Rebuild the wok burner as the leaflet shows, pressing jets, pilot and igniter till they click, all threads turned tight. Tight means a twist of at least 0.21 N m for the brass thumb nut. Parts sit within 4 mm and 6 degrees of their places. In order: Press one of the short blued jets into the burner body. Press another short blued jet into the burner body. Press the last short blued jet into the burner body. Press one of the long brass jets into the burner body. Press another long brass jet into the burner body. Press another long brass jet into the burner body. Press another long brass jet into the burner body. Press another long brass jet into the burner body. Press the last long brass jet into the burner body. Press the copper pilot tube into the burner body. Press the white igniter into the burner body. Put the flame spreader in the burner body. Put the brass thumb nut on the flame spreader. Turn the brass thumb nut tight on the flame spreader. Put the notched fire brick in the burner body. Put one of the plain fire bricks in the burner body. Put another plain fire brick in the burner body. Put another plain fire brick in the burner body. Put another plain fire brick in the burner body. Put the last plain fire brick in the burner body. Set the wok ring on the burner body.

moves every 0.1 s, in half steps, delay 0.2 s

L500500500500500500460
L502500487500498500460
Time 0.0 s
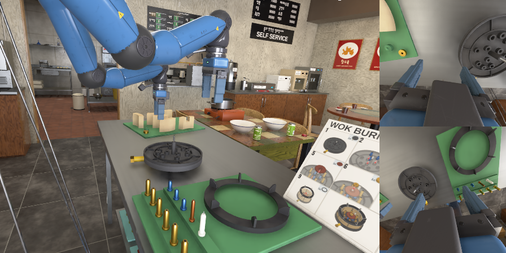C515 R515524433500600500530500405094e463490377 L461562513500600500531500405094e407512455

L506504469500494500460
L512508439500486500500
L518512409500480500460
L523514387500476500465
L523516382500474500500
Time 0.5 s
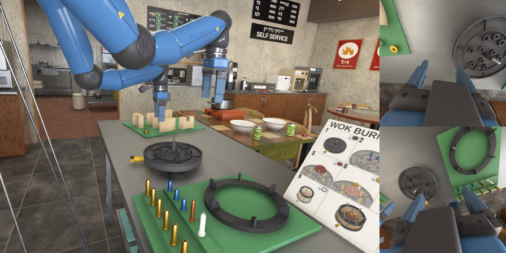C515 R515524433500600500530500405094e463490377 L463563504500600500538500407064e406513451

R499498499 L524516380499474499500
L524518380499474499500
L524518380497474500500
L524516380497474500500
L527516380499474499500
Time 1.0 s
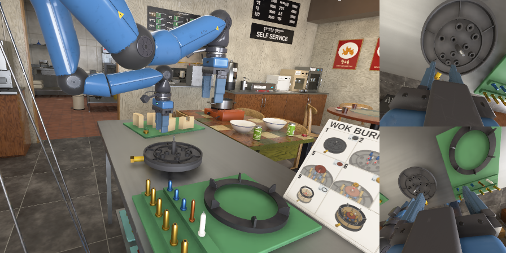C515 R515524432500600500530500405094e463490377 L471568468500600500561501421036e398517436

L526518379499474499500
L526516379499474499500
L526516379499474499500
L526518379497472500500
L526520379497472500500
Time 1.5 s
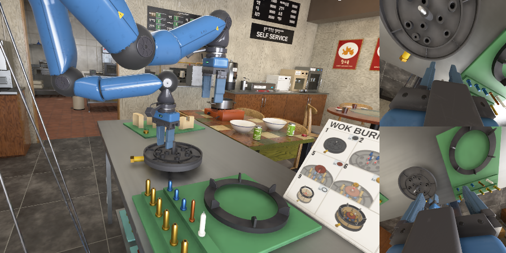C515 R515524432500600500530500405094e463490377 L477572438500600501577500436036e397517432

L526524382499474499500
L526528388499476499500
L521530409497482500500
L514528442497488500500
L506520472
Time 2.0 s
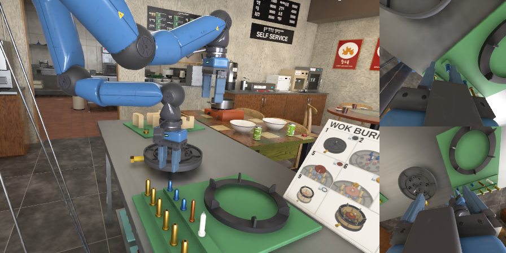C515 R515524432500600500530500405094e463490377 L484580405500600500590500457036e407515425

L502508490499498499500
hold
hold
L500502500
L503514500
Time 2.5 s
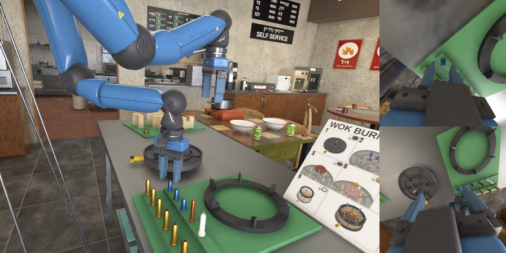C515 R515524433500600500530500405094e463490377 L485583402500600500592500460036e409515424

L503526500
L503530500
L503528500500500500464
L500518500
L500510500
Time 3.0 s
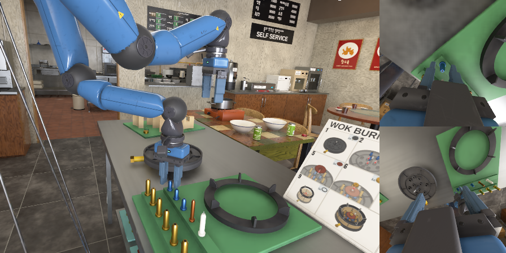C515 R515524432500600500530500405094e463490377 L486588402500600500592500460036e410514424

hold
hold
hold
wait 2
L499478499
L499456501
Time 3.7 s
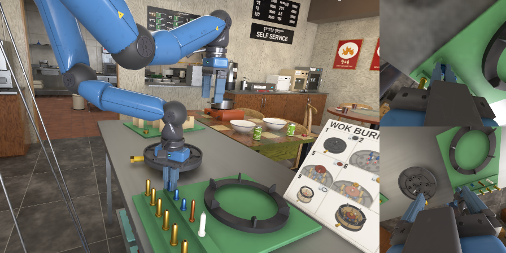C515 R515524433500600500530500405094e463490377 L486590402500600500592500460012e411514424

L500448517
R500502497 L500448538
R506514489 L499452572501504501500
R513532473 L499456603501506501500
R524558455 L501458620500508500500
